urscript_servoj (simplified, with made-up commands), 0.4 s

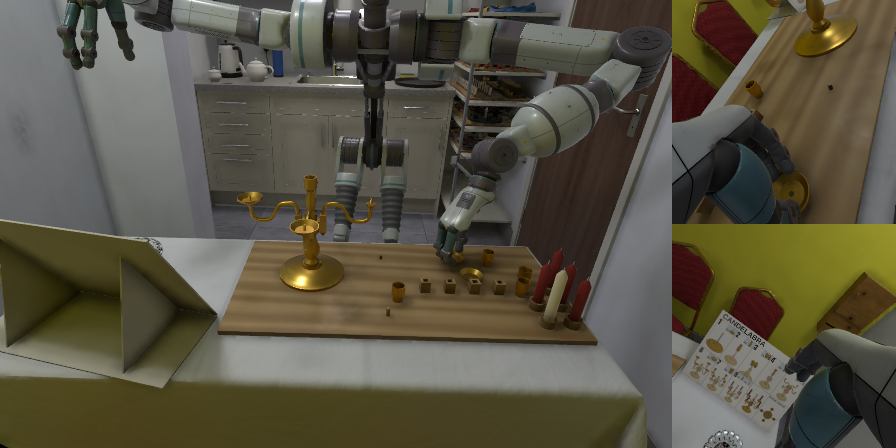R joints 32 97 14 114 89 -72 26, 604 -510 486, 0 0 -100, 100 0 0, 119, tips 21 -14 152, 30 130 154, 6 130 155. L joints 112 72 -121 129 44 -41 42, 508 256 41, -11 8 -99, -82 55 13, 32, tips 21 -32 152, 34 -82 153, 9 -86 154. Torso joints 456. Base. Camera 1419 96 565, -88 -14 -46, -16 99 1
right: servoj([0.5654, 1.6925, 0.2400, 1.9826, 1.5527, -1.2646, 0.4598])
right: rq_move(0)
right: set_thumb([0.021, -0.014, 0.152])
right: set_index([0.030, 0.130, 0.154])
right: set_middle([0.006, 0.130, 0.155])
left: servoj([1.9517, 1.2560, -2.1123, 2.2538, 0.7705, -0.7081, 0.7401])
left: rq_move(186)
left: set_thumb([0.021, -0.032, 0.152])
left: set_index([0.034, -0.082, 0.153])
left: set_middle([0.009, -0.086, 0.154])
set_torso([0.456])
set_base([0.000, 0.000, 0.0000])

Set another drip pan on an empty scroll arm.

right: servoj([0.5690, 1.6892, 0.2398, 1.9831, 1.5514, -1.2681, 0.4592])
left: servoj([1.9793, 1.2706, -2.1005, 2.2784, 0.8143, -0.7408, 0.7140])
left: rq_move(218)
left: set_thumb([0.023, -0.054, 0.146])
left: set_index([0.032, -0.075, 0.152])
left: set_middle([0.009, -0.075, 0.150])
set_base([0.000, 0.000, 0.0003])
